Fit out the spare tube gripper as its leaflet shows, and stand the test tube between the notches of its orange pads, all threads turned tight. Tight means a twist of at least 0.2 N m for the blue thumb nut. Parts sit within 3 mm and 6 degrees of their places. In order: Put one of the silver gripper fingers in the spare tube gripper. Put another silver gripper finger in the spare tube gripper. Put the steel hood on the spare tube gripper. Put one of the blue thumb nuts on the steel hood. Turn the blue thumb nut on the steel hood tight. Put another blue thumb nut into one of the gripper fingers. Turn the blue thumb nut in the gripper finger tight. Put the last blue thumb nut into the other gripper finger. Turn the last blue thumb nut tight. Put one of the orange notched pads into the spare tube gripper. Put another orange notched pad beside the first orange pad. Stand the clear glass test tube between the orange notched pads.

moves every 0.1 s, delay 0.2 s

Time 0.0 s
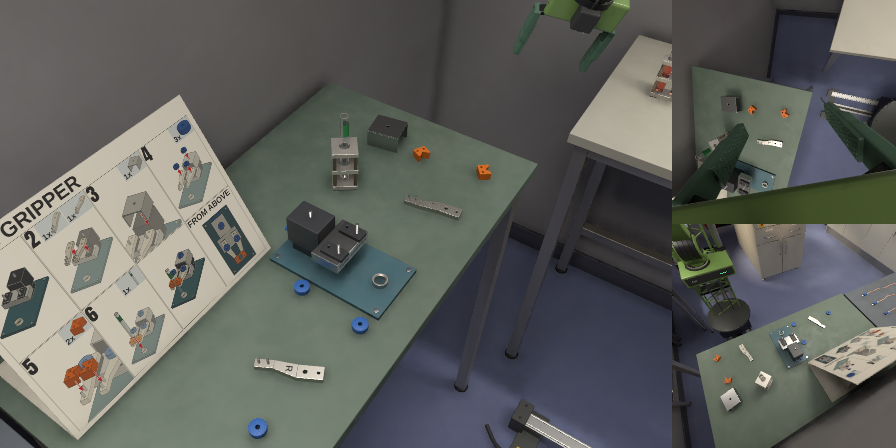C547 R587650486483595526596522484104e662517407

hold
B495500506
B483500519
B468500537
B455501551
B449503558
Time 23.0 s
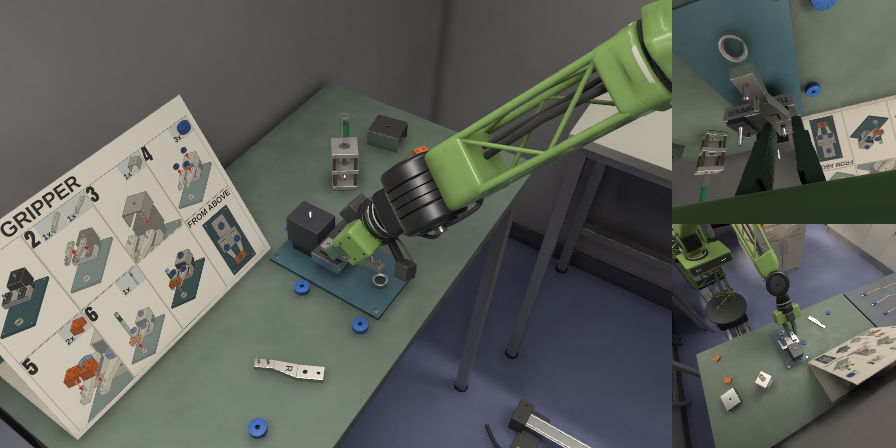C547 R495694420453581534442500419021e607566375

hold
hold
R500489500
R499477499500499502500
R496471493498495506500
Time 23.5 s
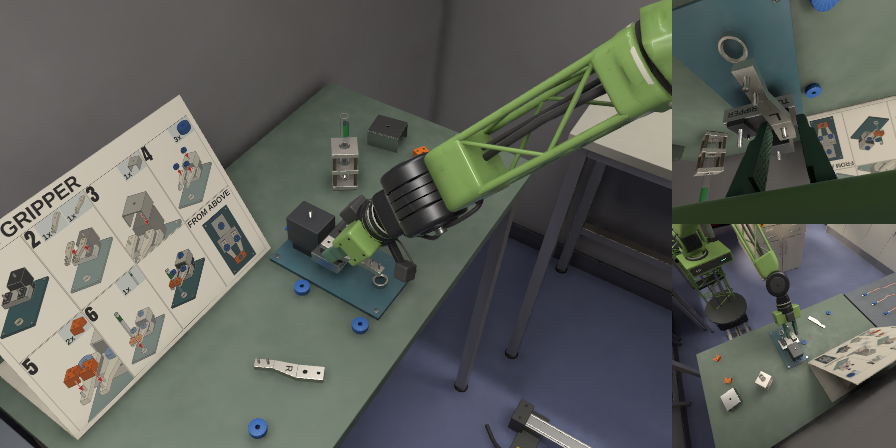C547 R495695420453581533442500419032e607566375

R493475487497490510500
R491476484496488512500
R490480477494487512500
R488488471492486511500
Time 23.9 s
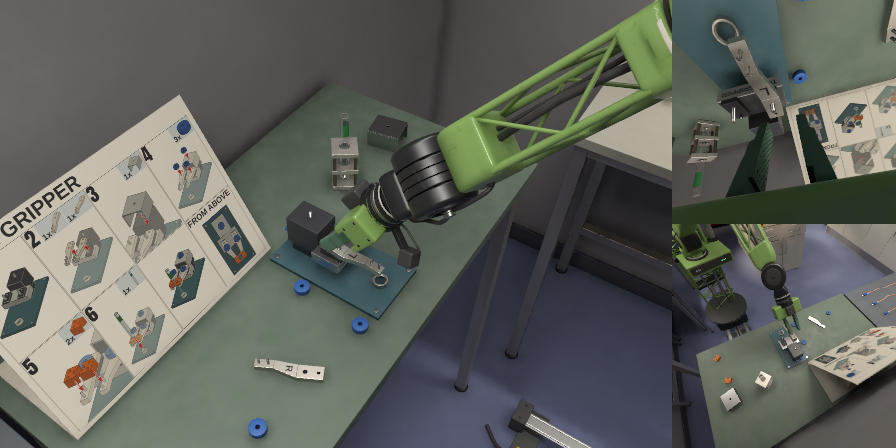C547 R493685418444578528448494415032e612560374

R487493467491485509500
R490495469491485506500
R493498474491487503500
R494502478491489501500
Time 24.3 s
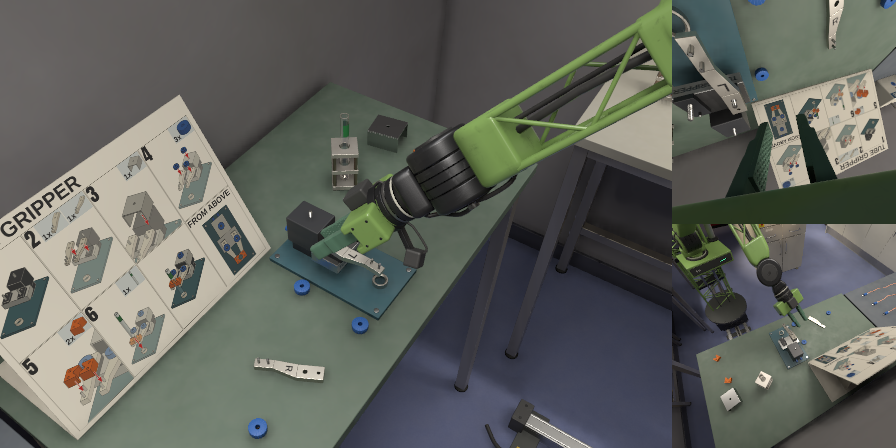C547 R488678406429570509468478408032e615557375

R494503478492489498500
R495504477492488496500
R495504476492487494500
R496505477493488492500
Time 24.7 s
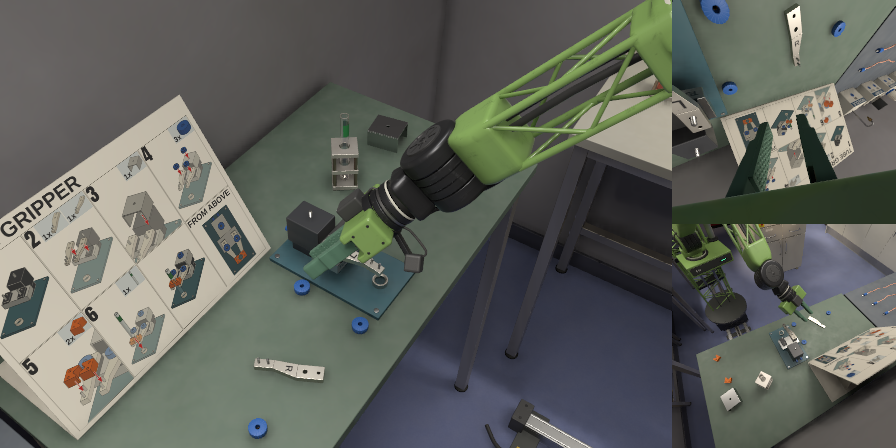C547 R485678396428568488484467407032e614559377

R497506477495488490500
R498508478497489488500
R498509479500490485500
R499509480503491483500
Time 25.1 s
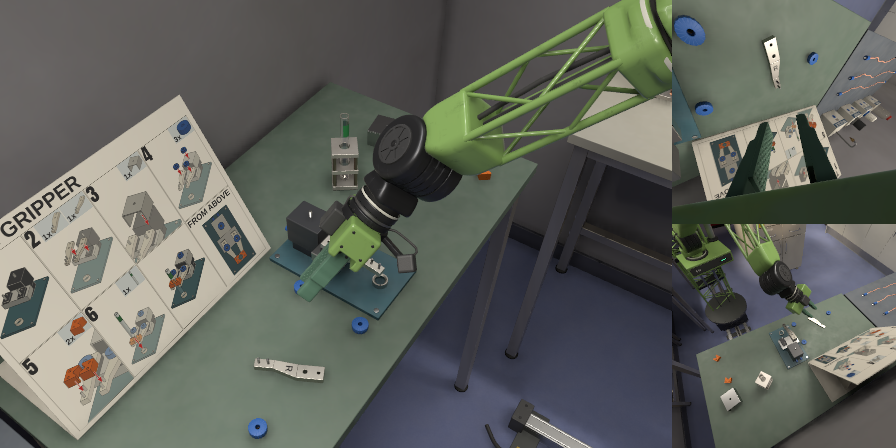C547 R483680386439573469496459409032e610564377

R499512481506493482500
R499515484509495481500
R501517487513497480500
R501520491517500480500
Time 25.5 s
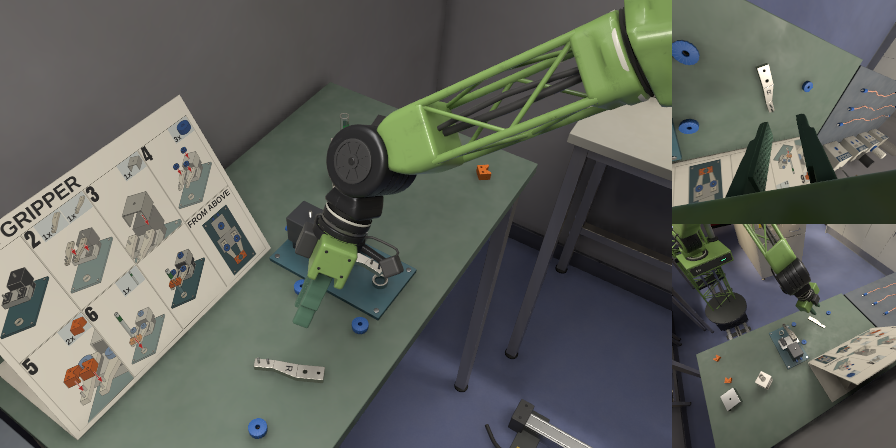C547 R483683378460584465499461408032e602571373

R502523494519502481500
R502529499518503485500
R502533502515503489500
R501533502509502494500
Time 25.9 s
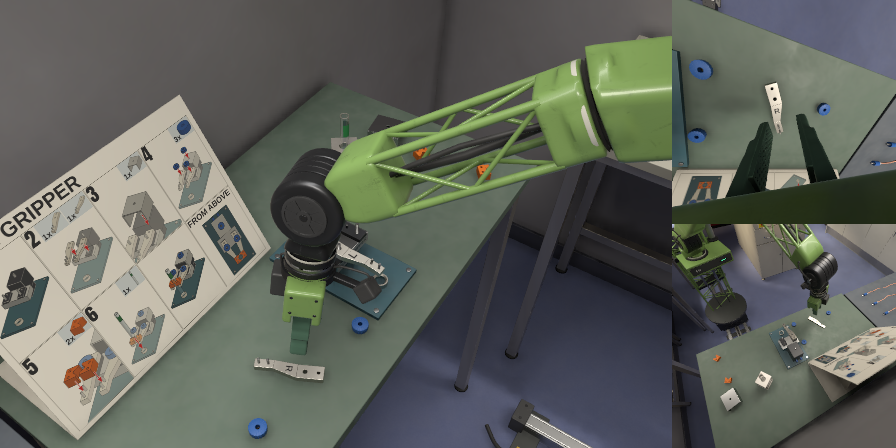C547 R483692373490598486491485401032e593581363

R501527500
R501514500
hold
hold
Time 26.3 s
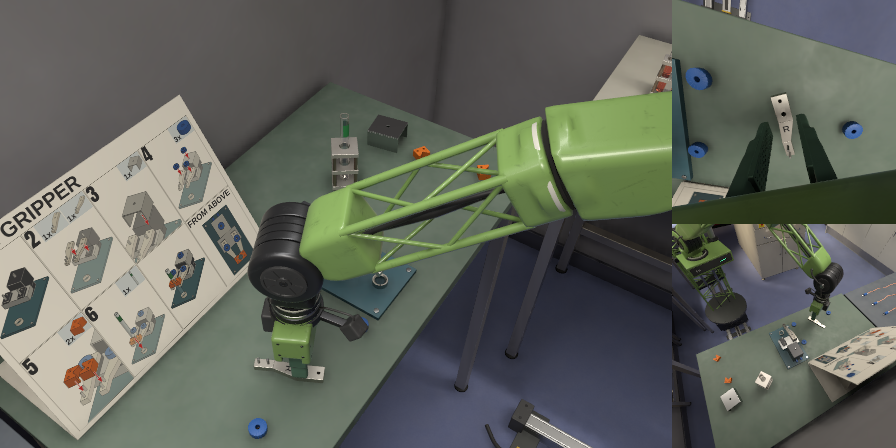C547 R484704374500600500488500401032e586591359

hold
R500506500
R500513500
R500516500
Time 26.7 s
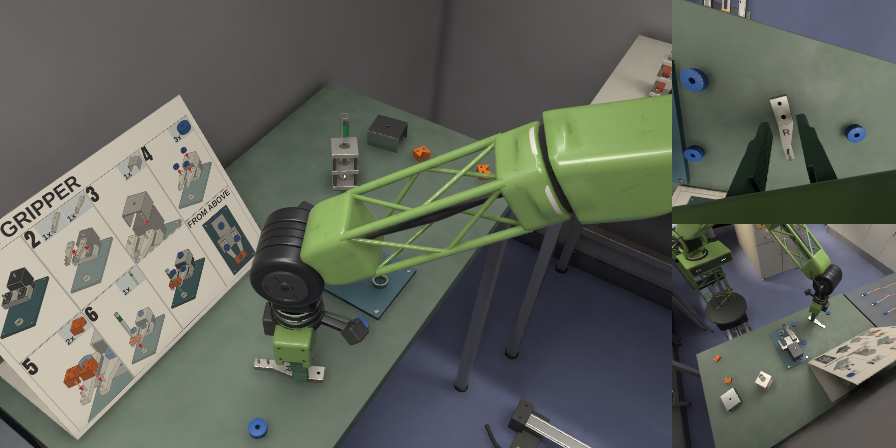C547 R484706374500600500488500401032e586591359

R500514500
R500510500
R499507500
hold
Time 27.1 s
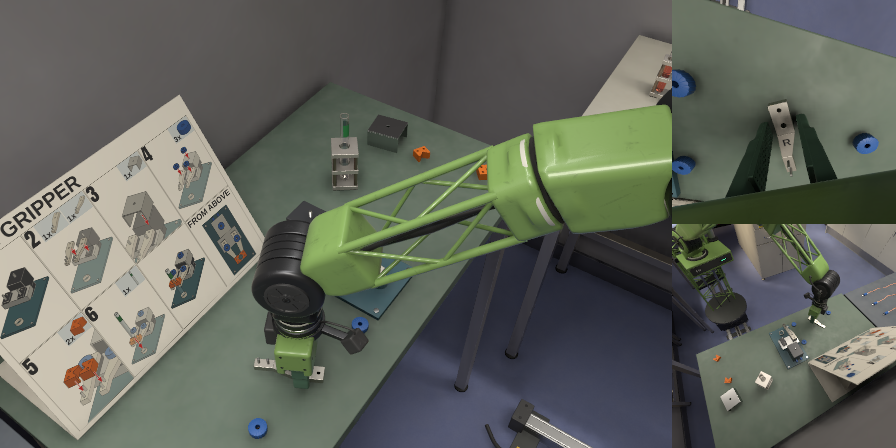C547 R484712374500600500488500401032e585594359

hold
R500500500500500500468
hold
hold
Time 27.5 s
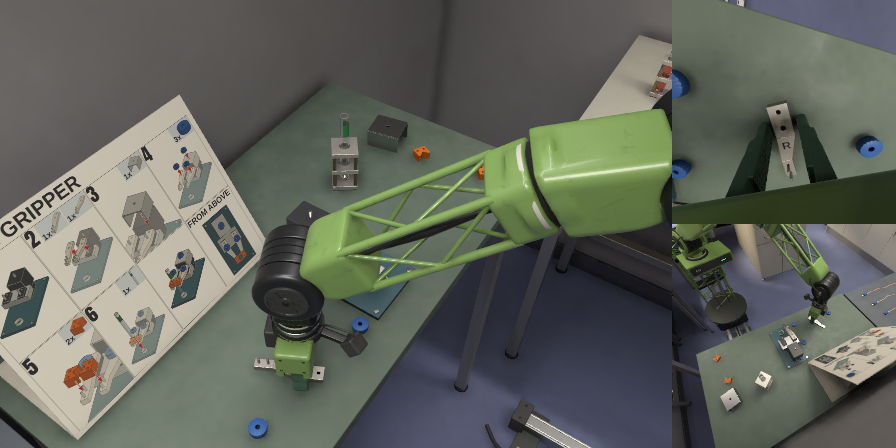C547 R484714374500600500488500401032e584595359

hold
hold
hold
hold
